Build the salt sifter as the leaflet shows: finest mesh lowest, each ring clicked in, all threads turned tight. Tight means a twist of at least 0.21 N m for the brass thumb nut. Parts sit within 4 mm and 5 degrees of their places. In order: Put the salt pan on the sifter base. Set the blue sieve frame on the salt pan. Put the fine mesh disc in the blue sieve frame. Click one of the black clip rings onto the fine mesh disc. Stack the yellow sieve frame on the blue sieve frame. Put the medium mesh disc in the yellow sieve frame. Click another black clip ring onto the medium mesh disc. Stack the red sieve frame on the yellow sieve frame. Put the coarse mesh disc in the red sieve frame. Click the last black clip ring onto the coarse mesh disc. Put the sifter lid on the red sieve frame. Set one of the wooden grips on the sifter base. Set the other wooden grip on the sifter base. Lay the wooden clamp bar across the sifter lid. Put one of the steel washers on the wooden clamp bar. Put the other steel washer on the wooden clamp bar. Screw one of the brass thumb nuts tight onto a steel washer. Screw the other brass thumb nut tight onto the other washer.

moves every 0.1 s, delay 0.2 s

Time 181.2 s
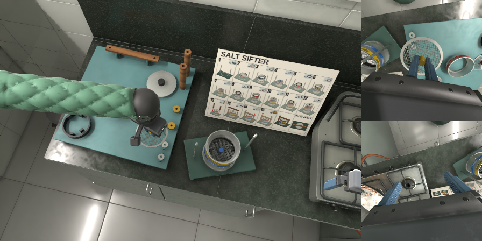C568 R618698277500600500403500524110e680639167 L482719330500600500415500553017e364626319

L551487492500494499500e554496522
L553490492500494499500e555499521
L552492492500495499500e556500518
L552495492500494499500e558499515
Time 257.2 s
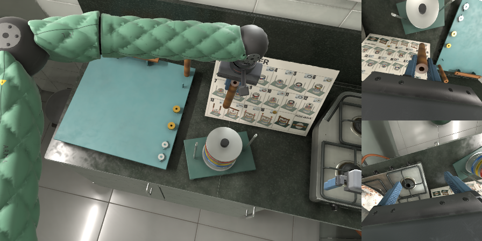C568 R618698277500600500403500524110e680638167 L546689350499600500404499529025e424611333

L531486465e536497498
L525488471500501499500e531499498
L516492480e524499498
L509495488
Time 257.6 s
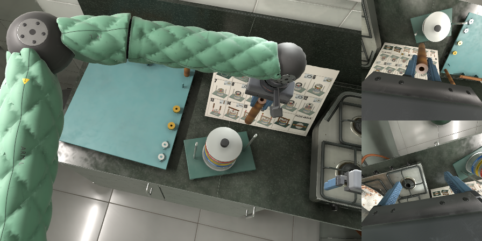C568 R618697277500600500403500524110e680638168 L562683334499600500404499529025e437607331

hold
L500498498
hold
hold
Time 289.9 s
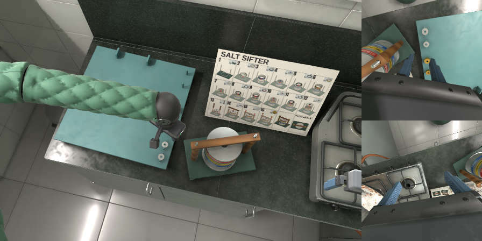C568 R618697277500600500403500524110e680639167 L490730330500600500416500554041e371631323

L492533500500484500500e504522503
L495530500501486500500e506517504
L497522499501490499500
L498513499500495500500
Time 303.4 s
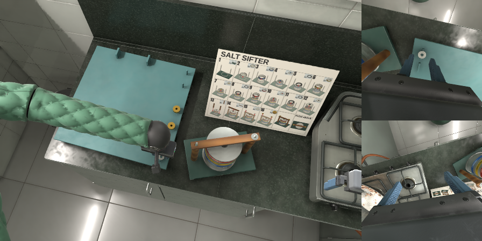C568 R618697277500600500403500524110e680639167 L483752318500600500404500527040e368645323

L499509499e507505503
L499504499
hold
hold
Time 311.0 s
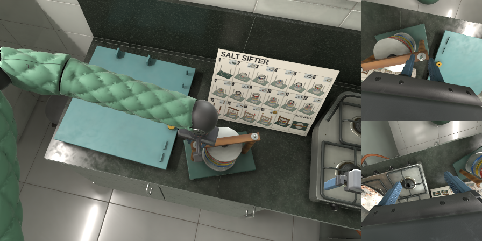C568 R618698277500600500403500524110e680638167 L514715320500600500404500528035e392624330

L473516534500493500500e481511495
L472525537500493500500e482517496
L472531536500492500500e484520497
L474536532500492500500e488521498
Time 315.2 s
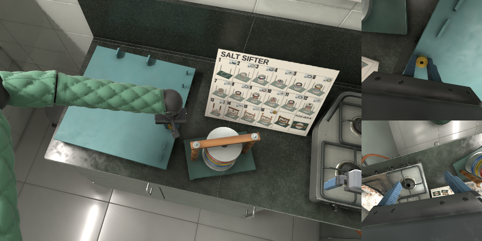C568 R618698277500600500403500524110e680639167 L493758349500600500400500501027e380647328

L501462497500491500500e499483501
Re500501507 L503454494500487501500e501478501
L506452489500485500500e501480500
L510453484500483500500e504481501
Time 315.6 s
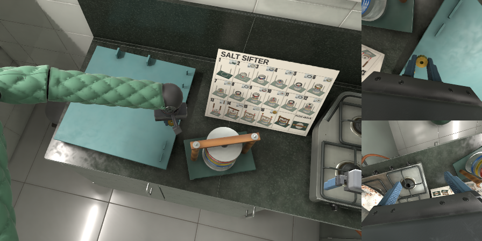C568 R618697277500600500403500524110e680639167 L494743348501600500401501488027e378640327

L513456479500482500500e511481503
L517462475500483500500e514483504
Re499499507 L520467470500483500500e520487506
L522472468499484500500e523490507
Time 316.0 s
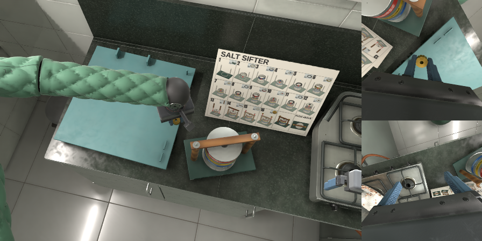C568 R618698277500600500403500524110e680639167 L500725339500600501407501463027e379630327

L524473467499485500500e526489508
L520482471500487500500e524494507
L516487476500489500500e521497506
L509494484500493500500e515499504
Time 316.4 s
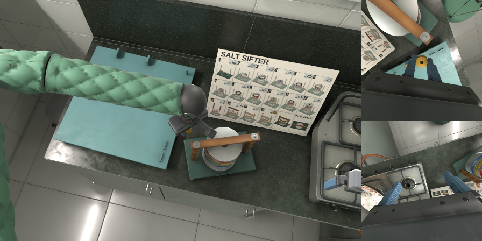C568 R618698277500600500403500524110e680638167 L510714326500600501418500443027e388625329

L504500491
hold
L499499499
L499499499
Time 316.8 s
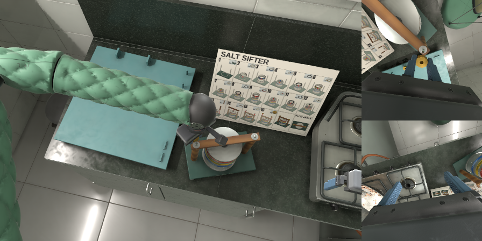C568 R618697277500600500403500524110e680639167 L513714322500600501421500438027e391624330

hold
hold
hold
hold
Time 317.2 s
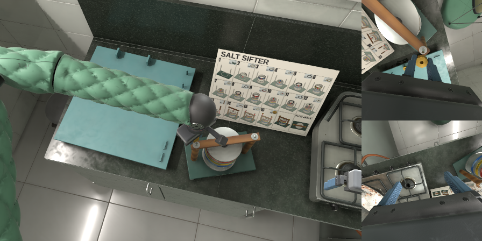C568 R618697277500600500403500524110e680639167 L513714322500600501421500438027e391624330

hold
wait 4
L501502495500500499500
L503505492499500499500
L503507492
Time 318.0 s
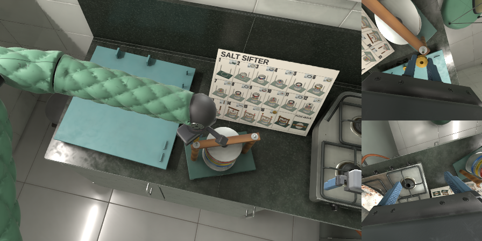C568 R618697277500600500403500524110e680639167 L513714321500600501421500438027e392625330

L503508494
L501508496
L499506498
hold
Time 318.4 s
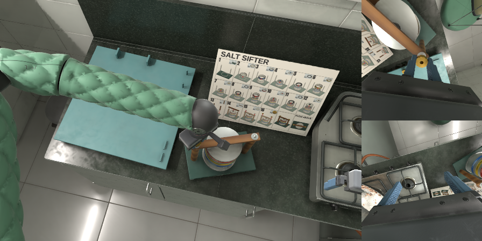C568 R618698277500600500403500524110e680639167 L515718319500600500421500438027e394627331

hold
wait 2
L499499499
hold
hold
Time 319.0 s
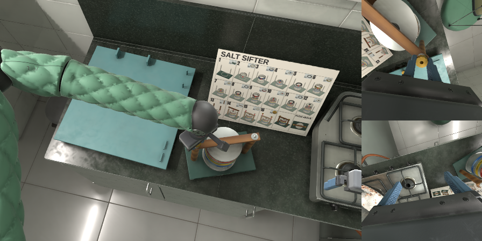C568 R618697277500600500403500524110e680639167 L515719319500600500421500438027e394628331

hold
L498500499
L498502499
L499503499
L499503499500502500500
L498501499500515500500e505501502
L498500499500531500500
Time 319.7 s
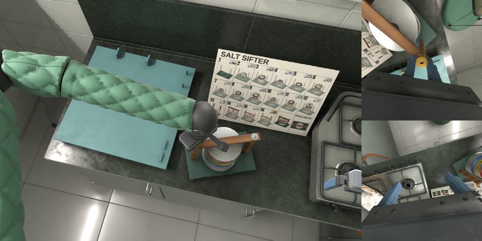C568 R618697277500600500403500524110e680639167 L515721319500600500421500439027e394629331

L498500499500543500500
L498500499500551500500e504502501
L498500499500553500500
L498500499500553500500e505501501
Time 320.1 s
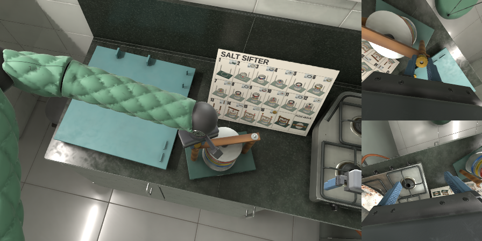C568 R618698277500600500403500524110e680638167 L515721319500600500401500484027e394628331

L499500499500553500500
L499499499500554500500e506500501
L499499499500554500500
L499499499500553500500
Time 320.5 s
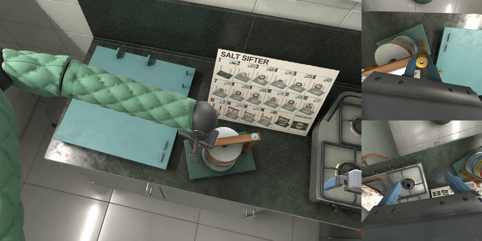C568 R618697277500600500403500524110e680639167 L515721319500600500420500559027e395627331

L499499499500554500500e504502502
L499499499500554500500
L499499498500554500500e505500502
L499499498500553500500
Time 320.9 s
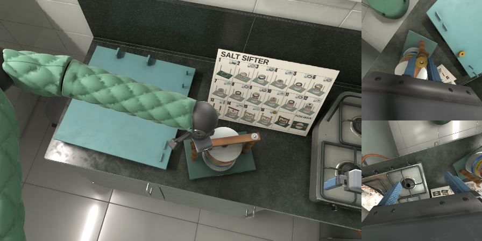C568 R618697277500600500403500524110e680638167 L515721319500600500487500599027e395627332

L499499498500553500500e505500501
L499499498500553500500
L499499498500553500500e505501501
L499499498500554500500
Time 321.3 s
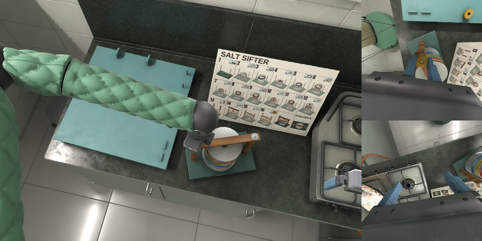C568 R618698277500600500403500524110e680639167 L515721319499600500562500578027e395627331

L499499498500554500500e505501501
L499499498500553500500
L499499498500553500500e503502502
L499499498500554500500
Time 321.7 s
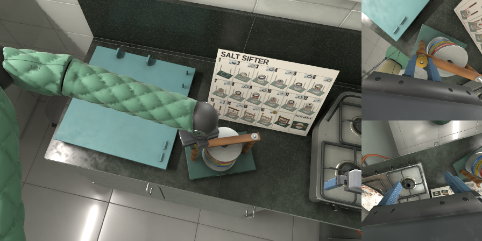C568 R618698277500600500403500524110e680639167 L515721319499600500599500510027e396626331

L499499498500554500500e505501501
L498499498500553500500
L498499498500553500500e503502501
L498499498500553500500
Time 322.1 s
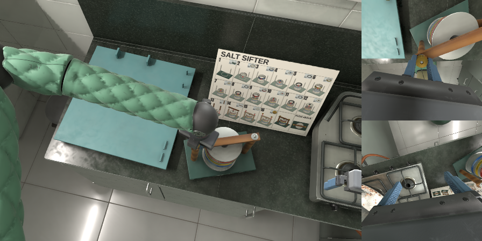C568 R618698277500600500403500524110e680639167 L515721319500600501577501436027e395626331

L498499498500548500500e505500501
L498499498500537500512
L498499498500522500500
L498499498500508500500
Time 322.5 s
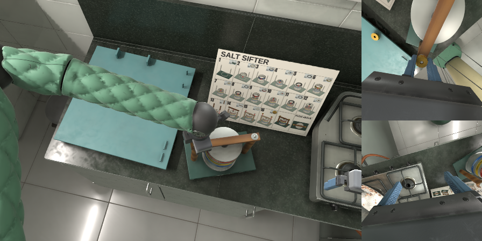C568 R618698277500600500403500524110e680639167 L515721319500600501513501401027e395625331

hold
L499498499500497500500
L499499500500484500500
L499499500500469500500e504503502
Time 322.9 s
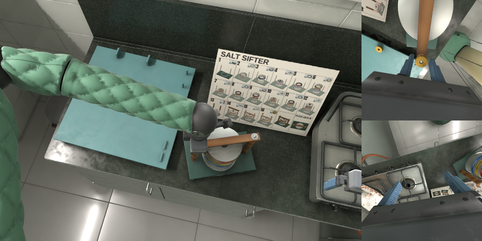C568 R618697277500600500403500524110e680639167 L515721319500600501501501400039e395625331

L499499499500456500500
L499498499500449500500e503504502
L498499499500447500500e505502501
L499498499500445500500
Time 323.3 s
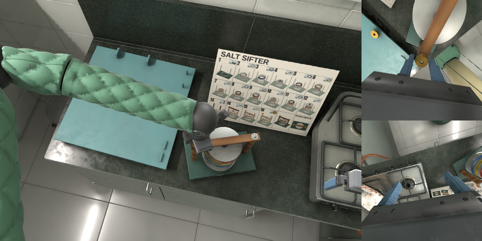C568 R618698277500600500403500524110e680638167 L515721319500600500549500413039e395626331

L499499499500445500500e503504502
L499499499500447500500
L499499499501446500500e503503502
L498500499501446500500
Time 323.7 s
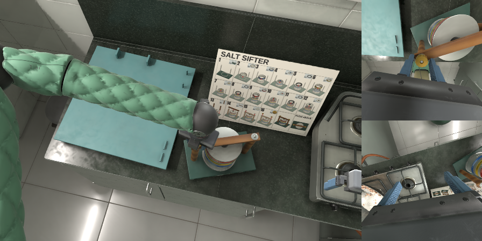C568 R618697277500600500403500524110e680638167 L515721319500600500597500477039e395626332

L499498499500446500500e504502501
L499498499500447500500
L499498499500445500500e505502501
L498499499500446500500
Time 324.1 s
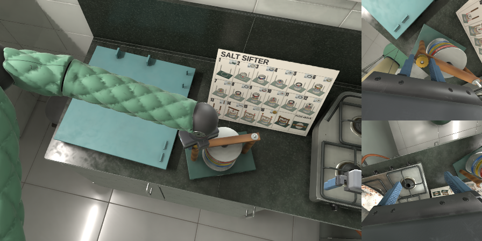C568 R618698277500600500403500524110e680639167 L515721319499600500584501554039e396626332

L498499499500446500500
L499499499500446500500e502504502
L499499499500446500500
L499499499500445500500e504502501
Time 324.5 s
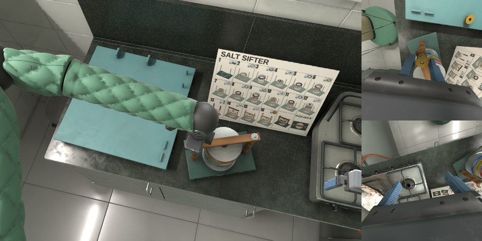C568 R618697277500600500403500524110e680638167 L515721319499600500518501598039e395627332

L498499499500447500500
L499498499500445500500
L499498499500445500500e503503501
L498499499500445500500
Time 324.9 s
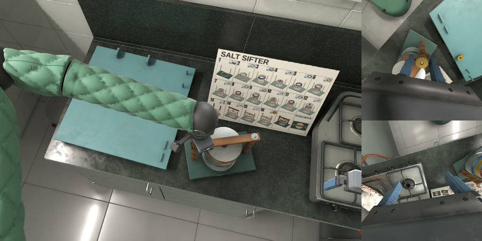C568 R618698277500600500403500524110e680639167 L515721319500600499441500581039e395628331

L499498500501445500500
L499499499500445500500e503505502
L499499499500447500500
L498499499500446500500e503502501
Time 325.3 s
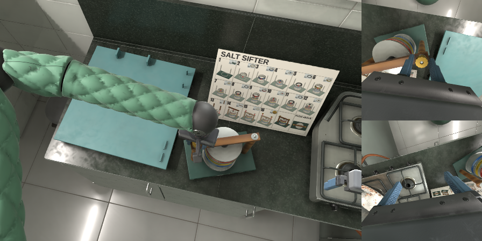C568 R618697277500600500403500524110e680639167 L515721319500600500401500512039e394629331

L498500499500446500500
L499498500501446500500e504504501
L499498499501452500500
L499499499500461499500e503503501
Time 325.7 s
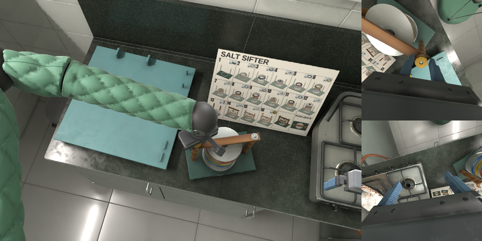C568 R618698277500600500403500524110e680639167 L515721319500600499423500437039e394629331

L499499499500478499500
L499498499500492500500
L498499499
hold
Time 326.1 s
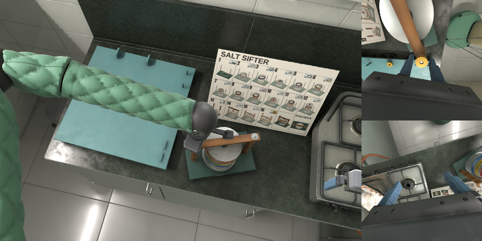C568 R618697277500600500403500524110e680638167 L515721319501600500460500408039e394629331

L499499499500503500461
L499499499500516500500
L499499499500531500500
L498499498500543500500e505501501
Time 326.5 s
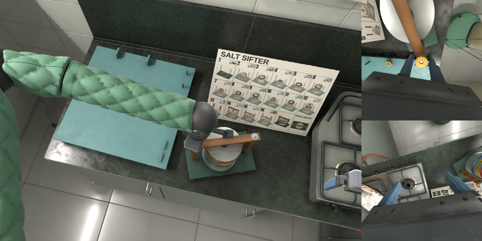C568 R618697277500600500403500524110e680639167 L515721319500600500456500410033e394629331

L498499499500551499500
L498499499500555500500e505500501
L498499499500555500500
L499499499500554500500e504501502
